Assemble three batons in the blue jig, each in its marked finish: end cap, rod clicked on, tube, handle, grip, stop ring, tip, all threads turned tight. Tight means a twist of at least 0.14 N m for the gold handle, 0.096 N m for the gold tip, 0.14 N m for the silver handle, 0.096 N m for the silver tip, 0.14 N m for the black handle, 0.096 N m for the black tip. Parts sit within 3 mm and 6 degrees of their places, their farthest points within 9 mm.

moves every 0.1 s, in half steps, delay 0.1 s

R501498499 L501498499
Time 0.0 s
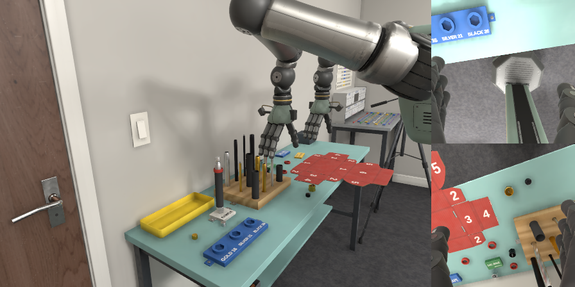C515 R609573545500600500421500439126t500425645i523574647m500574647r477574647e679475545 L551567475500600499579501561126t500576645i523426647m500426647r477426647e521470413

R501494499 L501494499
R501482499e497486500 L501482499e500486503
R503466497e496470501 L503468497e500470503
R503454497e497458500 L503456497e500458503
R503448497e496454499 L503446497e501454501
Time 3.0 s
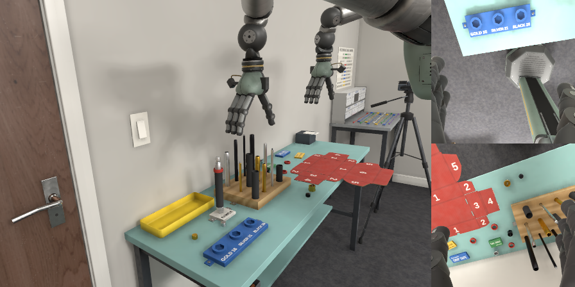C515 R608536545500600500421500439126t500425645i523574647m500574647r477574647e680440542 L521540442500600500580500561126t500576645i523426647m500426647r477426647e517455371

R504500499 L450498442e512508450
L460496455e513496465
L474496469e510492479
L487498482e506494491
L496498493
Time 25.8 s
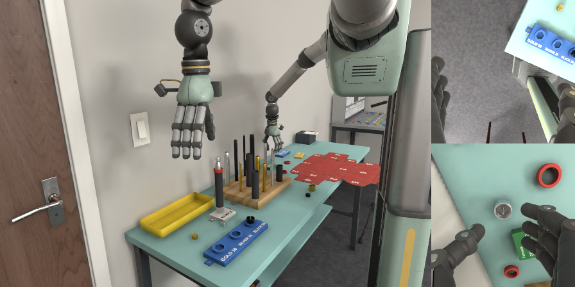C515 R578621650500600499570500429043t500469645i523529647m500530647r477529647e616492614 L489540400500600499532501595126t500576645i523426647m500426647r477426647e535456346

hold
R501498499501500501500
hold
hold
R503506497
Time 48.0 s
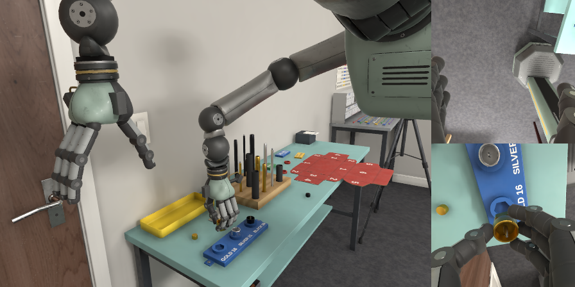C515 R494615435500600499569499427024t500481644i523514645m500523647r477514645e551508471 L455540356500600499562501578126t500576645i523426647m500426647r477426647e481456290

R490522487
R499512496501502501500
hold
hold
hold
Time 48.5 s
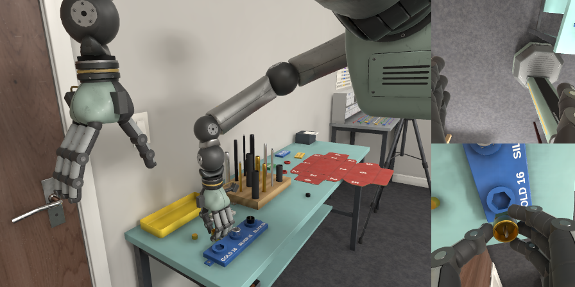C515 R493618434500600500568500427024t500481644i523514645m500523647r477514645e549510466 L455540357500600499562501578126t500576645i523426647m500426647r477426647e481456290

hold
hold
R506498503
hold
hold
hold
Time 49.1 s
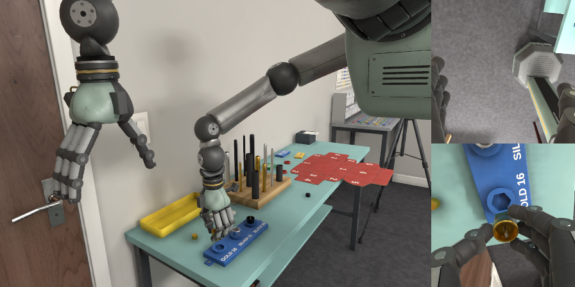C515 R493618435500600500568500427024t500481644i523514645m500523647r477514645e550510467 L455540357500600499562501578126t500576645i523426647m500426647r477426647e481456290

R504500501499500499500
R506504503
R506512506499502499500
R507516507497502497500
R507520507497504497500
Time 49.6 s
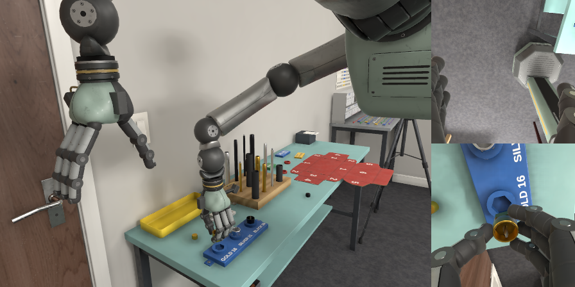C515 R494621435502600499567498426024t500481644i523514645m500523647r477514645e550511466 L455540356500600499562501578126t500576645i523426647m500426647r477426647e481456290

R506522508497504497500
R507520510497504497500
R507518507497502497500
R506512506497502497500
R504506504
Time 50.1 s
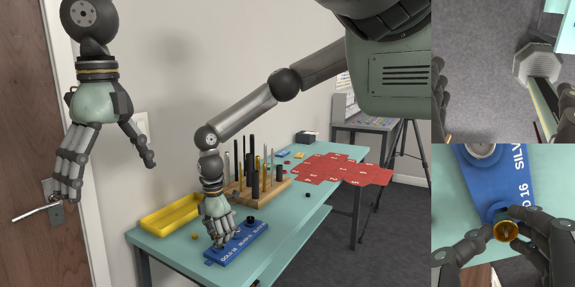C515 R494626437505600496565494424024t500481644i523514645m500522647r477514645e550514463 L455540357500600499562501578126t500576645i523426647m500426647r477426647e481456290

R504502501
hold
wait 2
R504498501
R503498503501502499500
R503500503501504499500
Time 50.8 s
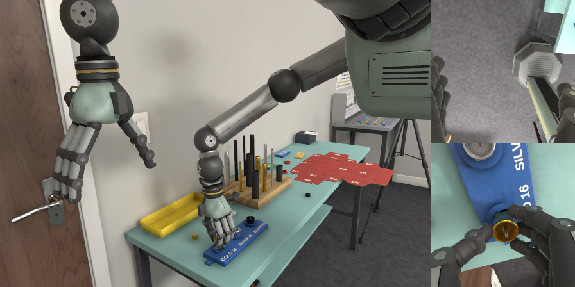C515 R495627438505600496565494424024t500481644i523514645m500522647r477514645e550515462 L455540356500600499562501578126t500576645i523426647m500426647r477426647e481456290

R504502501
R506504500
R506506500
R503506500
R503504500
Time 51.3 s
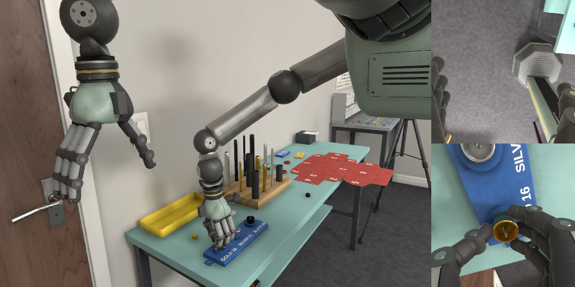C515 R495629438505600496563494423024t500481644i523514645m500522647r477514645e550516460 L455540356500600499562501578126t500576645i523426647m500426647r477426647e481456290

R504496501
hold
hold
hold
hold
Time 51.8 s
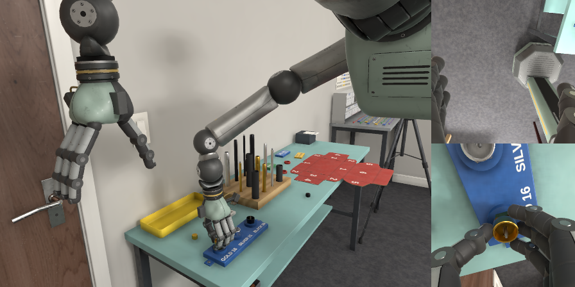C515 R495628438505600496564494423024t500481644i523514645m500522647r477514645e550516461 L455540357500600499562501578126t500576645i523426647m500426647r477426647e481456290

hold
R503498500500498500500
R503500500500494500500
R501500499499490501500
R503500500500490503500
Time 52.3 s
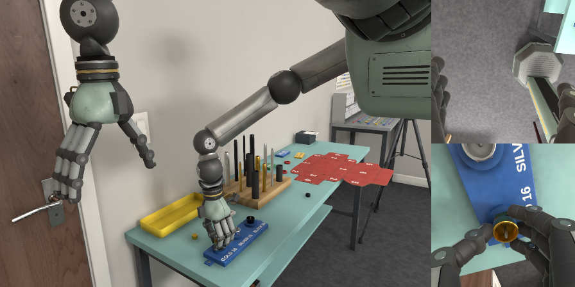C515 R495629438506600496566494425024t500481644i523514645m500522647r477514645e550516460 L455540356500600499562501578126t500576645i523426647m500426647r477426647e481456290

R506500500501494501500
R506500500500506500500
R506500500500516500500
R504500501500520500500
R503500503500518500500
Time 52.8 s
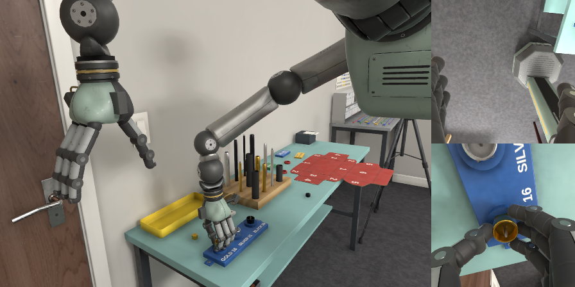C515 R495629438505600496563494422024t500481644i523514645m500522647r477514645e550516461 L455540356500600499562501578126t500576645i523426647m500426647r477426647e481456290

R501500501500508500500
R503500500500498500500
R503502500500490500500
R503502500500488500500
hold
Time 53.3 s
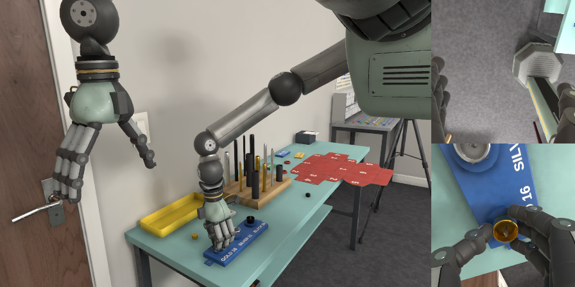C515 R495630438505600496563494422024t500481644i523514645m500522647r477514645e550517459 L455540356500600499562501578126t500576645i523426647m500426647r477426647e481456290

hold
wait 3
R503498500
hold
hold
hold
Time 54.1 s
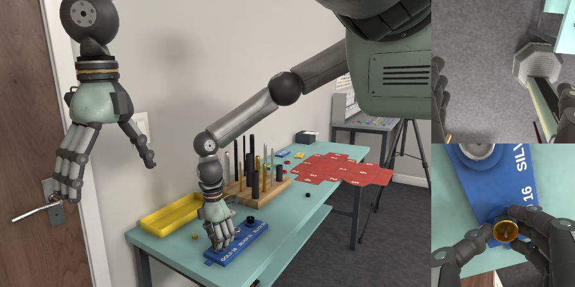C515 R494630438505600496563494423024t500481644i523514645m500522647r477514645e550517459 L455540356500600499562501578126t500576645i523426647m500426647r477426647e481456290

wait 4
Rt500506499
R506502500t500503500m500494499
Rt500500499m500501500
Rt500499500i500501500r500501500
Rt500499500
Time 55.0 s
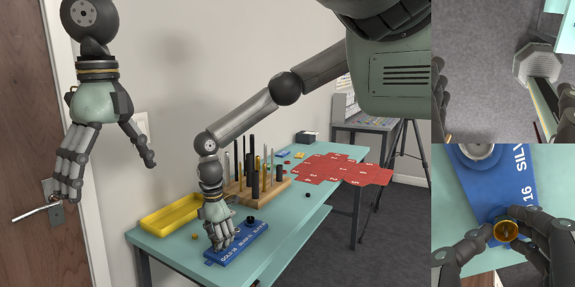C515 R494630438505600496563494423026t500480644i523515645m500524647r477515645e550517459 L455540356500600499562501578126t500576645i523426647m500426647r477426647e481456290

R506498500t500498500i500502500m500501500r500502500
R506488500t500497500i500503500m500502500r500503500
R504470501t500493500i500508501m500506500r500508501
R506442503500498503500t500491500i500511501m500507500r500511501
R511422506i500510501m500505500r500510501
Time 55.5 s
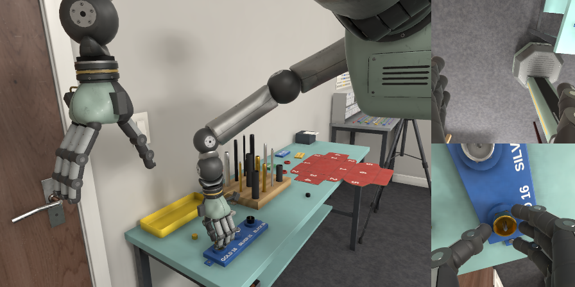C515 R495624438505600496564494423037t500474645i523522646m500529647r477522646e551513465 L455540356500600499562501578126t500576645i523426647m500426647r477426647e481456290

R523424514503500503500m500501500
R534438522504500504500i500504501m500499500r500504501
R537468525504500504500
R531498520503500506500
R521516513
